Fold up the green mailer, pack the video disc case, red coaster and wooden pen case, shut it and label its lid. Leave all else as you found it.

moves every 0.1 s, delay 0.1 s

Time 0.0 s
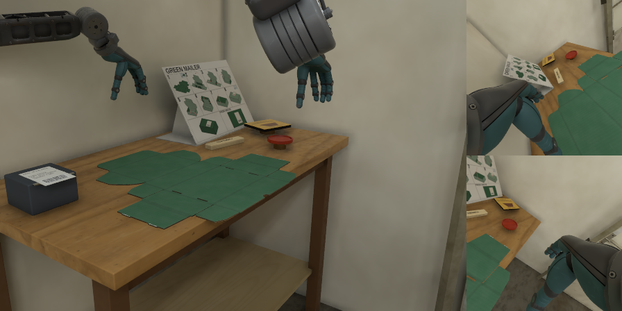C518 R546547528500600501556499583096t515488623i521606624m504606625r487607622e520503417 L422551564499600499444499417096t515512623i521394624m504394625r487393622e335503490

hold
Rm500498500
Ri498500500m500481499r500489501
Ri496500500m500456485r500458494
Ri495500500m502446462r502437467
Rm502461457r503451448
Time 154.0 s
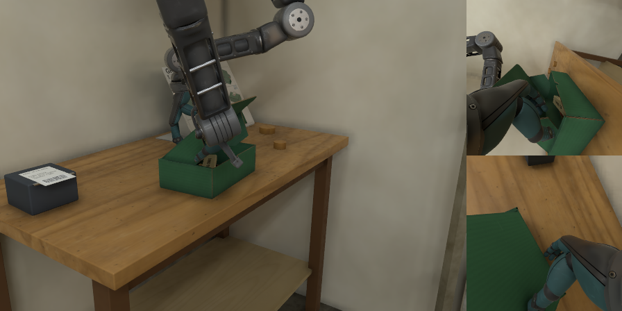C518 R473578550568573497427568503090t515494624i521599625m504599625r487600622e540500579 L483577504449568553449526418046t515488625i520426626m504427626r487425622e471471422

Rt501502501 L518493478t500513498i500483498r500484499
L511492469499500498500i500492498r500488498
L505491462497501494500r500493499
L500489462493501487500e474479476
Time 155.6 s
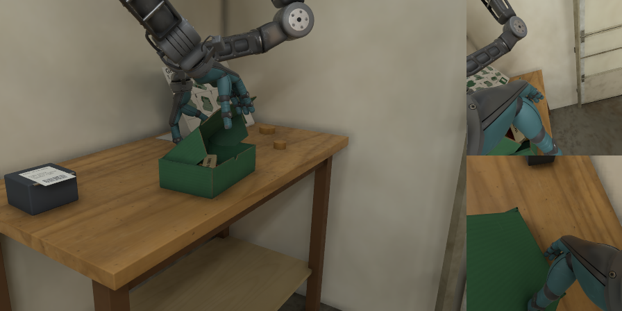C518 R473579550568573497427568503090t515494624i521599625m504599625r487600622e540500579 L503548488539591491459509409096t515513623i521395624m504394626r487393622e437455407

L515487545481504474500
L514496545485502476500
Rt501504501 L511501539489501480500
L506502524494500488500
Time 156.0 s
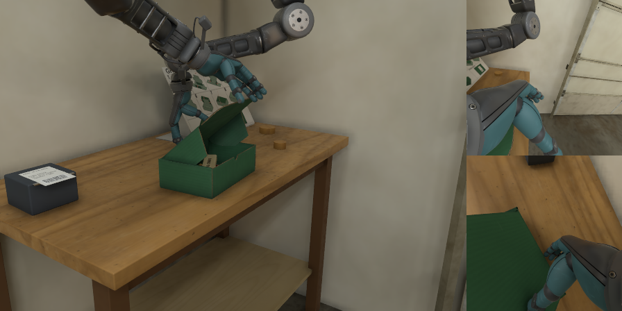C518 R473579550568573497427568503090t515494624i521599625m504599625r487600622e540500579 L510540504565568466455499411096t515513623i521395624m504394626r487393622e441476420

L502501510498500495500
hold
Rt501503501
hold
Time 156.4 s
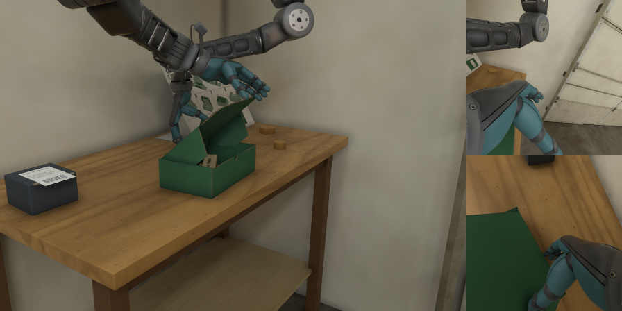C518 R473579550568573497427568503090t515494624i521599625m504599625r487600622e540500579 L511540510572559463454500411096t515513623i521395624m504394626r487393622e443483426

L498501500
L495503502
L493506504500501500500
L492508505501501500500
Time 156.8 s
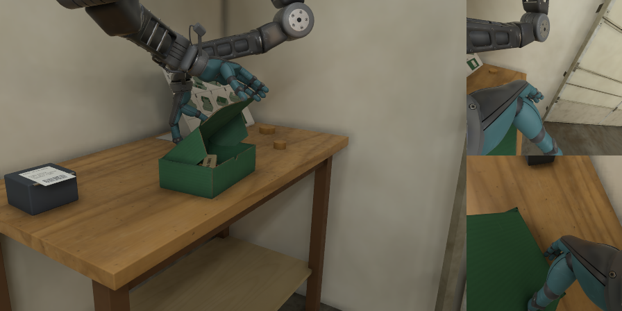C518 R473579550568573497427568503090t515494624i521599625m504599625r487600622e540500579 L510541511572559463454500411096t515513623i521395624m504394626r487393622e443483426

L494510503501501502500
L498512500502501504500
L504513498503500505500
L506515497503500505500
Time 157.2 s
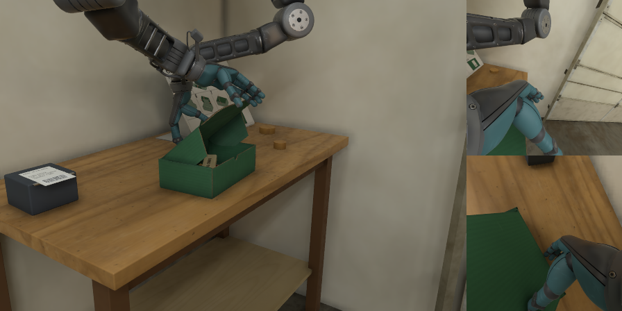C518 R473579550568573497427568503090t515494624i521599625m504599625r487600622e540500579 L508545511569562463453500412096t515513623i521395624m504394626r488393622e442484428

Rt501503501 L506516497503500506500
Rt501502501 L505516498503500507500r498500500
Rt500499500 L504516498503499508500r497500500
Rt499498499 L503516498504499509500r496500500
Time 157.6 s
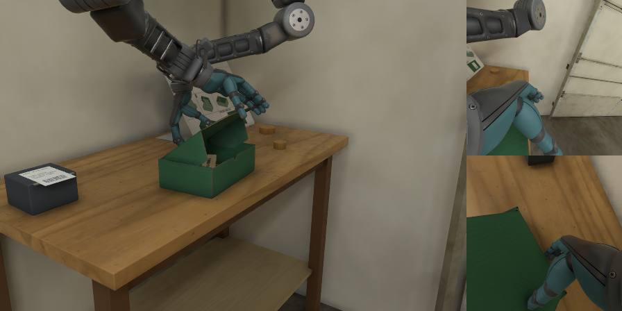C518 R473579550568574497427568503088t516497625i520600625m504599625r487600622e540500579 L511552510564569466453501412096t515513623i521395624m504394626r490393622e444484428

Rt499498499i501499501 L501517499504499509500
R500500500i501498501 L500517499505499510500
Rt500499500i501496501 L500518499505499511500r495500500
R502501499500500499500 L499518499505499511500
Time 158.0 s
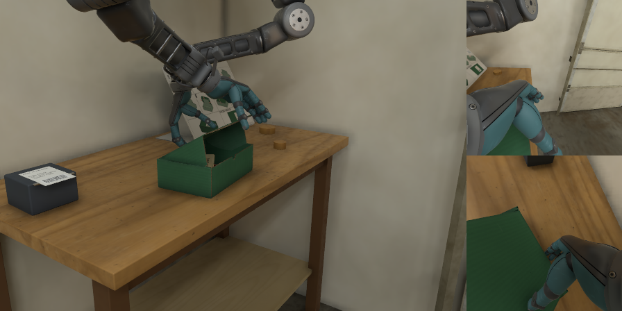C518 R472579550567574497426567503091t515495624i520603625m504599625r487600622e540500579 L513558510555579472452501412096t515513623i521395624m504394626r490393621e446483427

Ri501494501 L497518501504499511500r494501501
Ri501493502 L494518503504498511500
Ri502491502 L494517503504498511500r493501501
Ri502490503 L492517504505497511500r493501500
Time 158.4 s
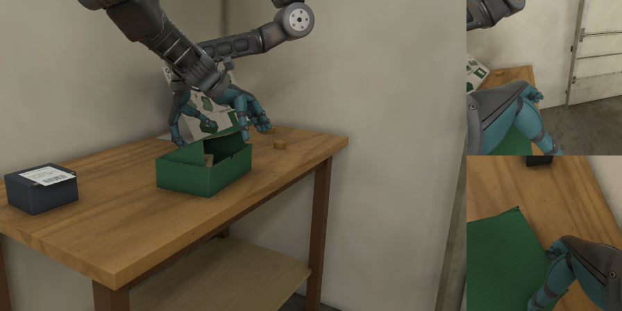C518 R472578551567574497426567504093t515494625i520605624m504599625r487600622e540500579 L513564509543587477451501413096t515513623i521395624m504394626r491393622e450482426

Ri502488503 L489518505505497512500r492501500
Ri503486503 L488519506505497512500
Ri503484504 L487518507505497511500
Ri503483504 L485518507505496511500r489502501
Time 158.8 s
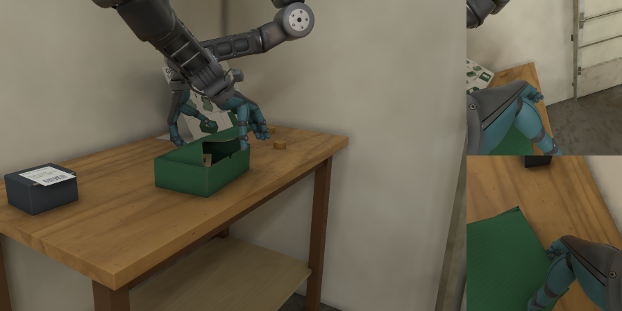C518 R471578551566575497425566504095t515494625i520607623m504601625r487600622e540500579 L512571510529594485450501413096t515513623i521395624m505393625r492393621e454481426

Ri503481504 L484517508505496512500r488502501
Ri503481504m500498500 L489515506504496512500r490502501
Ri502483503 L490513506505497512500
Ri501485502 L489512506506498512500r495500500
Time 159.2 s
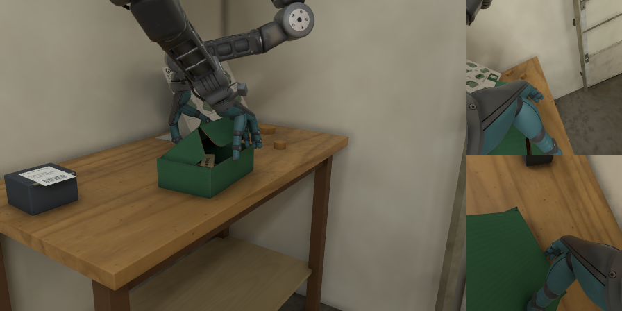C518 R472579551567574497426567504092t515491624i522598626m504599625r487600622e540500579 L507577512514599493452500412096t515513623i521395624m504393625r483395622e459480426

Rt500504501m500501500 L489511506506498512500
Ri500491501 L491509506506498510500
Rt500505501i500493501 L494506504504499507500r499499499
Ri500495501 L496503502502499504500
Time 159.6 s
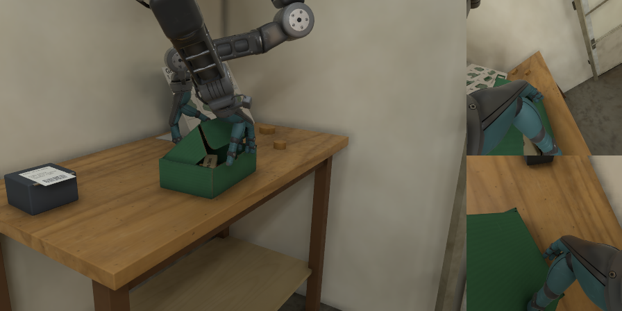C518 R472579551568574497427568504089t515492624i522593627m504599625r487600622e540500579 L503581514499600501453501412096t515513623i521395624m504393625r481395622e467478427

Rt501505501i500496501 Lr500498499
Ri499497501 Lr501498500
Ri499498500
Rt501504501i500499500 Lr501499500
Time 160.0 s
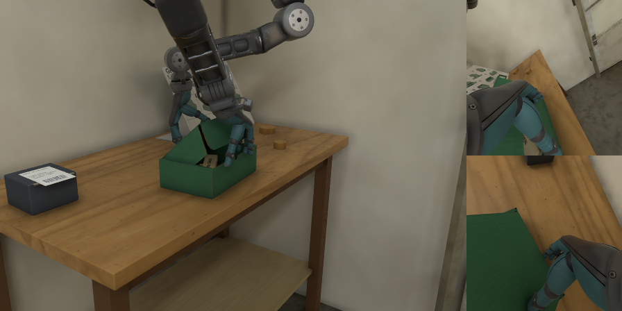C518 R472579550568573497427568503088t514494624i521594627m504600625r487600622e540500579 L503582515497600502453500412096t515513623i521395624m504393625r484393622e469477427

Ri500500499 L499499501r502499500
R502501500t502504501i500501500 Lr502500499
R503500500500501501500i500501500 L498500501r502500499
R504500500i500501500 L498500502
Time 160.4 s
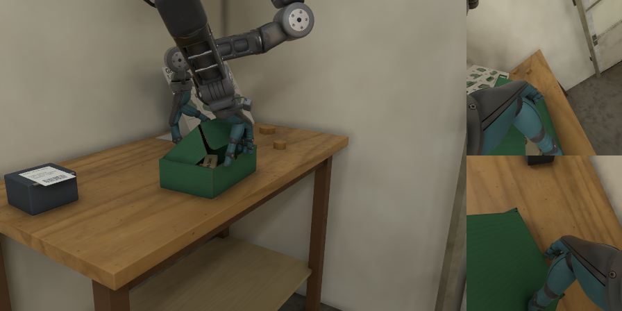C518 R473578550568573497427568503088t514494624i521596626m504600625r487600622e540500579 L502582515497600502453500412096t515513623i521395624m504393625r487394622e469477427

R504502500500501502500i500502499 L498500502
R504503500500501503500 L498500502r499498500
R505504500500501505500t503502500i500502500 Lr498498500
R505505500501501506500i500502500 L499499502
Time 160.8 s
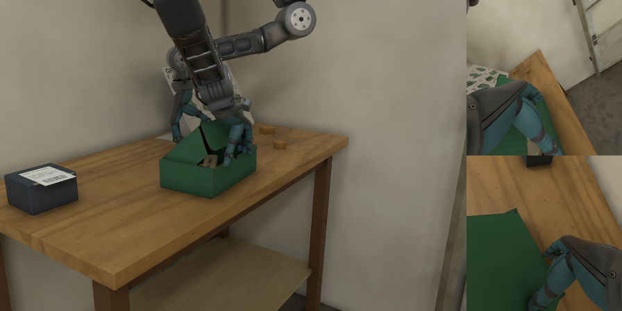C518 R473578550566575496425566504089t514495625i521598625m504600625r487600622e542500579 L502582515497600501453500412096t515513623i521395624m504393625r490393621e469478427

R505505500501500507500 Lr497499500
R504505500501500507500 Lr496499500
R504505501501500508500 Lr496499500
R504506501500500508500 Lr496499500
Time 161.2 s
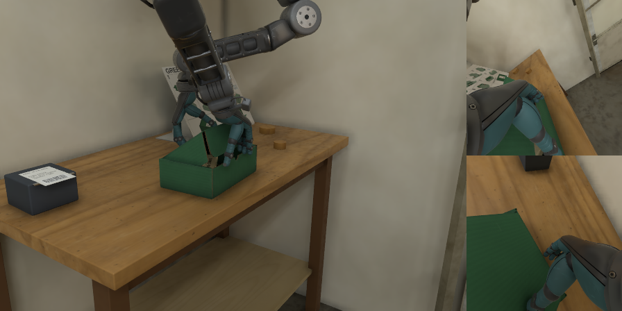C518 R474580550560580496420560505092t516493624i521599626m504600625r487600622e545498580 L502582515497600501453500412096t515513623i521395624m504393625r489393622e469478427

R505506501500500508500 Lr496499500
R504506501501500507500t499506502 L500499501
R504505501501500507500
R504505501501500507500t497507502 L501499500
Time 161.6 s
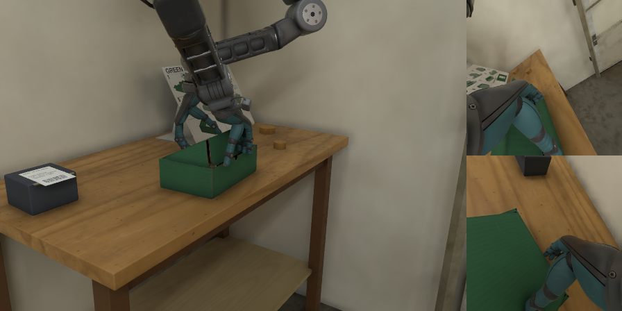C518 R474581550553585496415553505092t518492624i521599626m504600625r487600622e549496582 L502582515497600501453500412096t515513623i521395624m504393625r487392622e469478427

R504506501501500508500 L502500500
R504506501501499508500t496507501 L502500500r497500499
R504506502501499507500t496507501 L501499500
R503505501500500505500t496507501 L501499500
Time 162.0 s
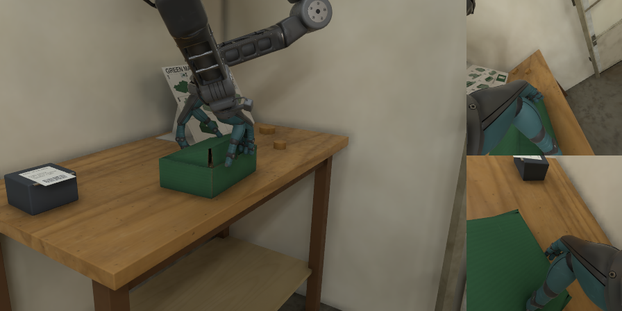C518 R475582550545589497411545506091t517494625i521599626m504600625r487600622e553494583 L503582514497600501453500412096t515513623i521395624m504393625r487393621e469477427

R502505501t496506500 Lr498500500
R502504502501500502500 Lr499500500
hold
Lr500499500
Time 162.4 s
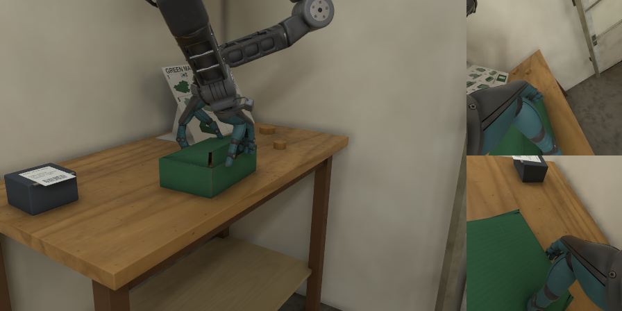C518 R476583550543590497410543506090t515494624i521600625m504600625r487600622e554494583 L503582514497600502453500412096t515513623i521395624m504393625r486393621e470477427

Rt497506501
L502499499t500488502i500512501m500512500r501513500
Rt496506501 L507498496
R501502502500499503500 L512497492500500499500t500486501i500512500m500511500r501512500
R502502503500500505500 L515497488500499498500t500490500i500511500m500512500r500513500
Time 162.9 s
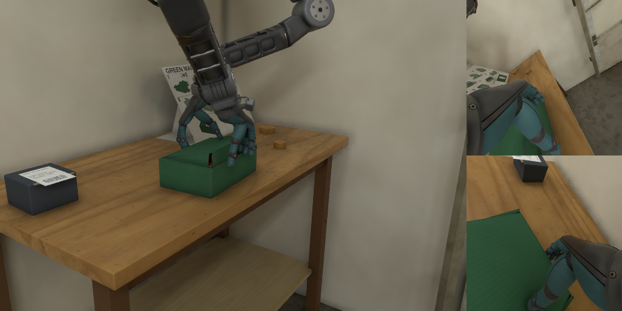C518 R476583550542590497410543506090t515495624i521600625m504600625r487600622e555493583 L504581514497600502453500412084t515503625i521405626m504403626r487404621e471476427

R504503504501500509500t497505501 L509494482501496495500t500491500i500511500m500512500r500513500
R506504503502500513500 L499491474501491490500t500490500i500511500m500512500r500512500
R506506502501500514500t498503501 L486488467502487485500t500490500i500511500m500512500r500512500
R505507502501500512500 L478486463503485480500t500491500i501512500m500512500r500512500
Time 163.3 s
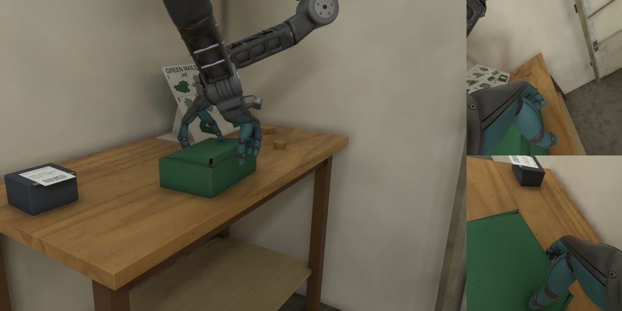C518 R476584551533594498406533507087t514498625i521600625m504600625r487600622e559491584 L508579507504600503459504409058t515491625i520419626m504417626r487419621e469472422

R503505502501500509500t498500500 L470486461503483480500t500491500i501505500m500507500r500505500
R502502501501500506500t499499500 L464488462503481484500t500490500i500505500m500506500r500504500
R501496502t499498500 L460492468504479490500t500498499i500504499m500502499
R499488503t499498500 L454498474504478498500t501492498i500508499m500505499
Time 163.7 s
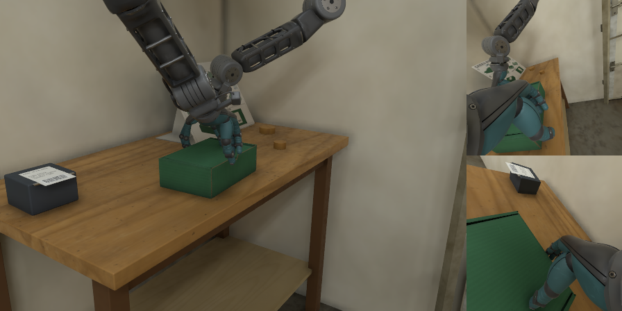C518 R477585551521598499402521507087t514498625i521600625m504600625r487600622e563488584 L498573492527596510484515402035t515479625i521429626m504429626r487429621e447465412

R498481505500497501500t500498499 L448502479504477504500t500496499i500502500m500502500e504479490
R498477506500494500500t502498499 L446503481503477508500t500489498i500504499m500503499e513481492
R501479509501488498500 L444504483502476509500t499503500i500498500m500499500e516485494
R504483512501481496500 L444505483502476509500t500503501i500497500e520490497
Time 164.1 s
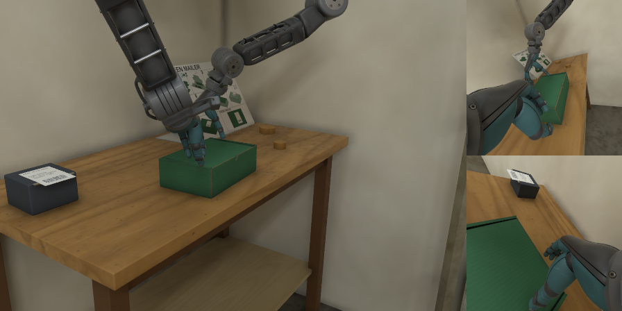C518 R477579553520598500402520504089t514496625i521600625m504600625r487600622e565486588 L477573483520595523514521403023t515472623i521435625m504433625r487431621e445457408

R508486514501475495500 L444505483502476510500e520494499
R510488516501472495500 L445505483502476510500t500501501i500498501e520497501
R511489516501472494500 L445505483502476510500e522503504
R511489516502472494500 L445505483502476509500
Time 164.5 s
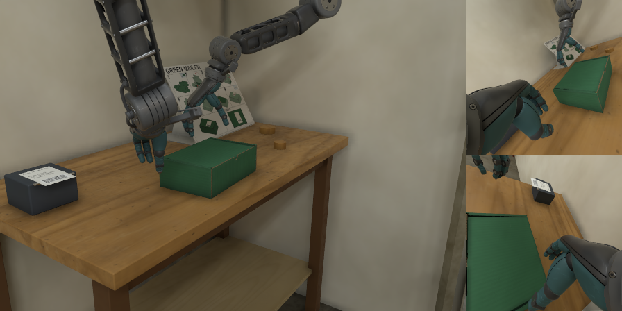C518 R479572558524597509407526474090t515494624i521600625m504600625r487600622e562485604 L454575476500596529542527413028t515475624i521432625m504432625r487431621e452454407

R509489515502474495500 L445505484502476509500
R509491512501477495500 L446505484502476509500
R506494509500484496500 L450505486502478509500
L457504489502481507500
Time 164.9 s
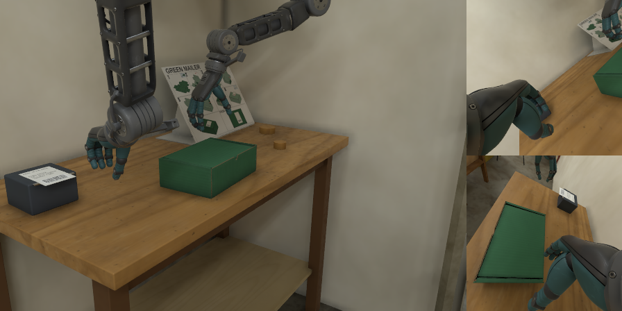C518 R484568564526594521424533443090t515494624i521600625m504600625r487600622e557482618 L431576470478593529564536432028t515475625i521431626m504432625r487431621e460457410

L470503492501487505500
R500500499500500500500 L486501495
R500500500 L496501499499498501500
L500500500
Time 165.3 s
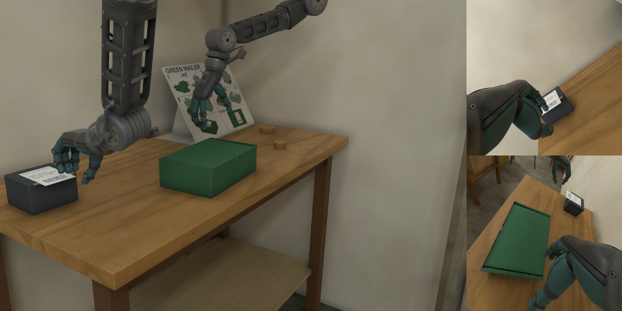C518 R484567565526594522429534438090t515494624i521600625m504600625r487600622e556482620 L417577466466591526573542446028t515475625i521431626m504432625r487431621e464461413

hold
hold
hold
Rt500512500i500488500m500488500r500489500 L497505503504500505500
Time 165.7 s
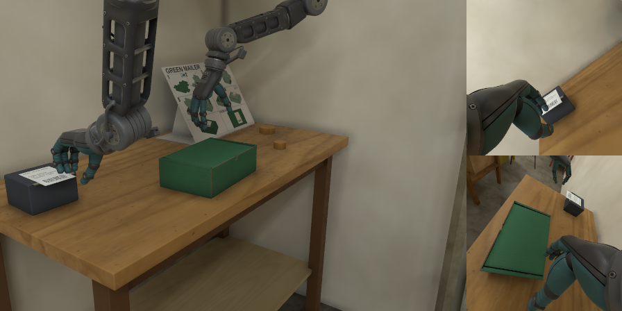C518 R484567566526594522429534438090t515494624i521600625m504600625r487600622e556482620 L417577466466591525573542446028t515475625i521431626m504432625r487431621e465461413

L494509505508500510500
Rt500511500i500490500m500488500r500489500 L491513509512500515500
Rt500511500i500489500m500488500r500489500 L490515510513500517500
Rt500512500i500489500m500488500r500488500 L489516512513500518500
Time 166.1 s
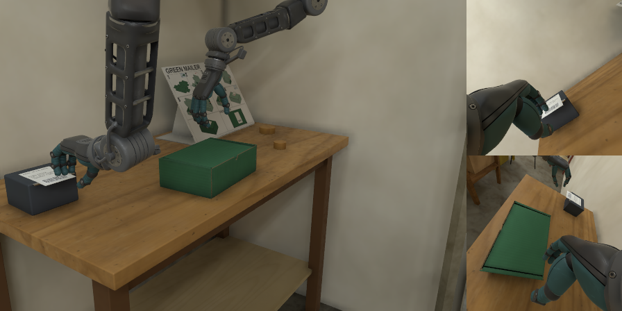C518 R484567565526594522429534438064t515507625i521587626m504586625r487587622e556482620 L414581468453581535566559452028t515475625i521431626m504432625r487431621e463469418

Rt500510500i500489500m500488500r500488500 L488515512512500517500
Rt500509500i500490500m500493500r500489500 L488511511509500513500
Rt500508500i500494500m500495500r500494500 L488508510506500508500
Rt500503500i500496500m500496500r500496500 L489504508
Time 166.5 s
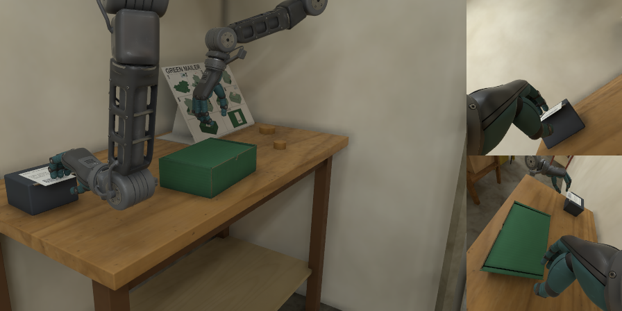C518 R484567566526594522429534439037t515520625i521572626m504573625r487572622e556482620 L409585474437563546551578463028t515475625i521431626m504432625r487431621e459486433

Rt500499500m500499500 L489502508501500501500
Rt500505499i500495499m500498499 L489500507
Rt500502500i500499500m500499500 L488500507500500501500
L490501507
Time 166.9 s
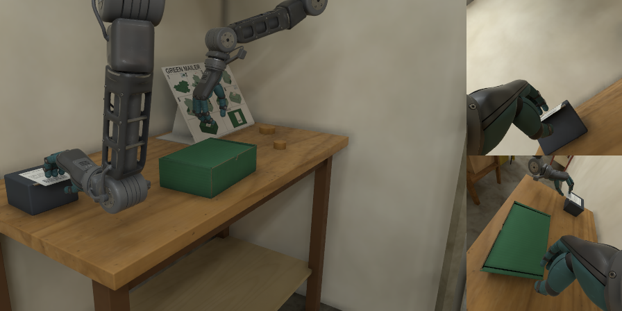C518 R484567566526594522429534438029t515524624i521567625m504570625r488570622e556482620 L404586477436561547549579464028t515475625i521431626m504432625r487431621e456490437

Ri500502500 L492501506
hold
L498500501
hold
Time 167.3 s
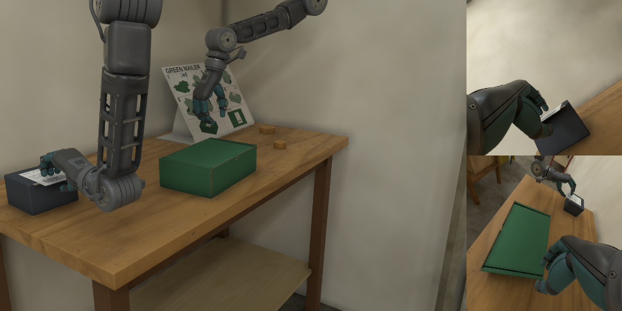C518 R484567565526594522429534438030t515524625i521569625m504569625r488569622e556482620 L401586479436561547549580464028t515475625i521431626m504432625r487431621e455491438

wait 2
Lt500494500i500506500m500504501r500505500
hold
Lt500494500i500507500m500505500r500505500
Lt500495500i500507500m500506500r500505500
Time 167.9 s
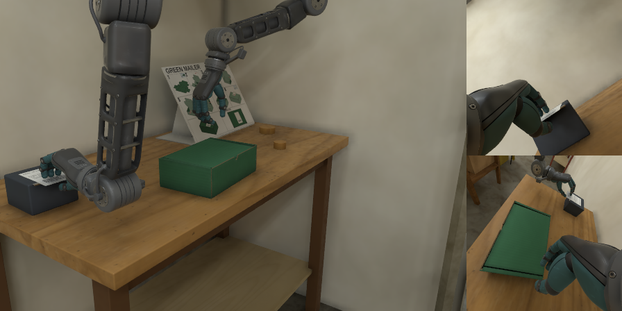C518 R484567566526594522429534438030t515524625i521569625m504569625r488569622e556482620 L401586479436561547549580464019t515470625i521437626m504435626r487435621e455491438

Lt500495500i500507500m500506500r500505500
Lt500495500i500507500m500506500r500505500
Lt500495500i500507500m500506500r500505500
Lt500495500i500502499m500506500r500505500
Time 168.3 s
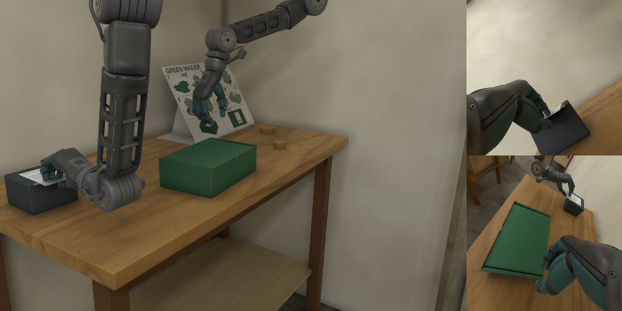C518 R484567566526594522429534438030t515524625i521569625m504569625r488569622e556482620 L401586479436560547549580464006t515464625i521444627m504443626r487441622e455491438

L500500500t500494499i500501498m500501499r500505500
Lt500495498i499507498m500503498r500509500
Lt501491497i499510497m500504498
Li499511497r501502499
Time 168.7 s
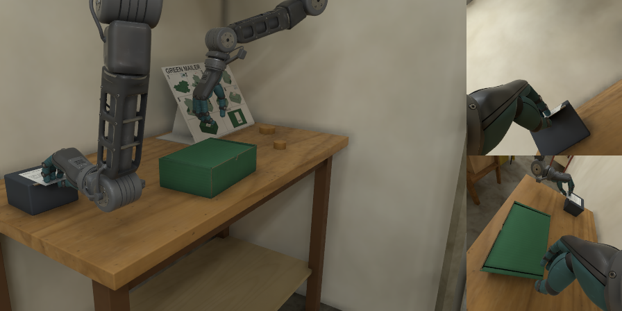C518 R484567565526594522429534438030t515524625i521569625m504569625r488569622e556482620 L401586479436560547548580464004t515464625i521445627m504444626r487448623e455490438

Lt501490497i499508497r501504498
hold
Lt501489497r500502499
Lt501487496i500507498m500502499
Lt501486495i500508497
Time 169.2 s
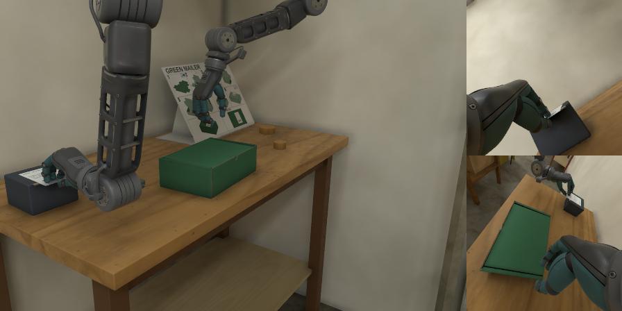C518 R484567566526594522429534438030t515524625i521569625m504569625r488569622e556482620 L401586479435560547548580464002t515464625i521448626m504446625r487449622e455490438

hold
L502501498i499510496m500504498
L504499497500500499500
L507497495
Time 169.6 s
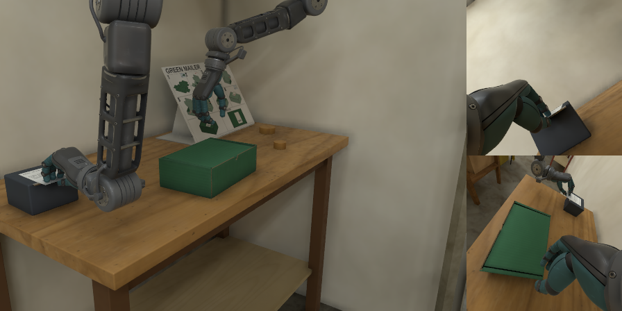C518 R484567566526594522429534438030t515524625i521569625m504569625r488569622e556482620 L401585479435560547548580464001t515461624i522446626m504445625r487448622e455490438

L511496492
L515492489499500498500
L518488487t501491497i499510496r501504498
L514484489499500498500
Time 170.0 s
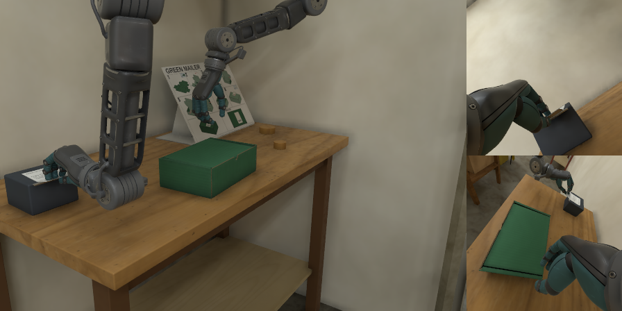C518 R484567566526594522429534438030t515524625i521569625m504569625r488569622e556482620 L404583477436560547549580464000t515461624i522448626m504447625r487448622e457488435

L513481490498500498500i499508497r500501500
L516478488498500497500
L517475487498500497500e508470474
L517472487498500497500
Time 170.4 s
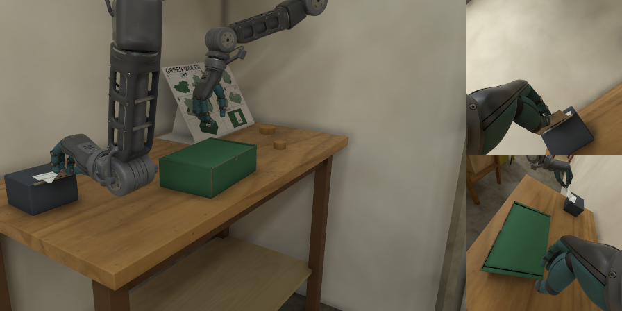C518 R484567565526594522429534438030t515524625i521569625m504569625r488569622e556482620 L410576472438564546551577462000t515459623i522449626m504447625r487451621e462479426

L516471487497500497500
L515473489497500497500
L512477491498500497500
L507486495
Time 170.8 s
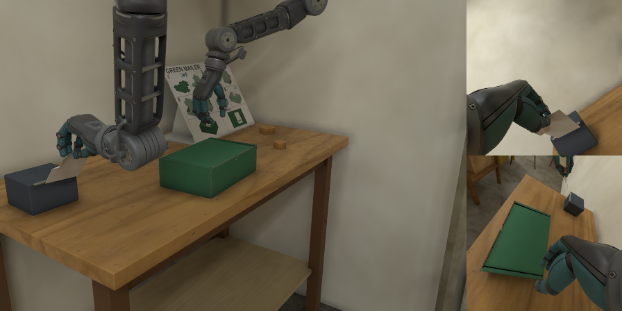C518 R484567565526594522429534438030t515524625i521569625m504569625r488569622e556482620 L417565467441568543555573459000t515460624i522449625m504447625r487451621e465465416

hold
hold
hold
hold
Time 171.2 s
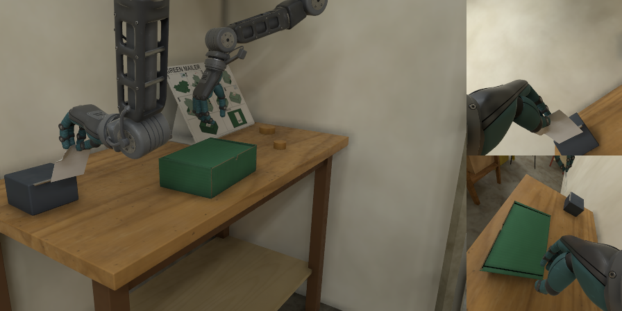C518 R484567566526594522429534438030t515524625i521569625m504569625r488569622e556482620 L419561466442570542556572459000t515460624i522449625m504447625r487451621e466461414

B500496505
B500484519
B500469536
B500461545
